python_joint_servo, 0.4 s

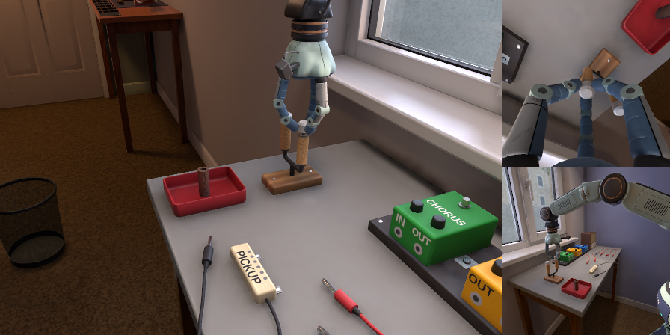R joints 3 50 53 -3 71 -92, 644 -47 146, -2 -5 -100, 0 100 -5, 17, tips 0 -16 146, 15 9 146, -15 8 146. Torso joints 288. Camera 221 -612 436, 43 77 -48, 87 -49 0
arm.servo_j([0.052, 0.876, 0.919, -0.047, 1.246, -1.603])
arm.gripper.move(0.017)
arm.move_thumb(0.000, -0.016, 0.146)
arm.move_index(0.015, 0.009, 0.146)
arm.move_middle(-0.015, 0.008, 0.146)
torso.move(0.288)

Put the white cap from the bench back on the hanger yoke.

arm.servo_j([0.052, 0.882, 0.925, -0.047, 1.235, -1.603])
arm.gripper.move(0.003)
arm.move_thumb(0.000, -0.008, 0.143)
arm.move_index(0.005, 0.003, 0.141)
arm.move_middle(-0.005, 0.004, 0.141)
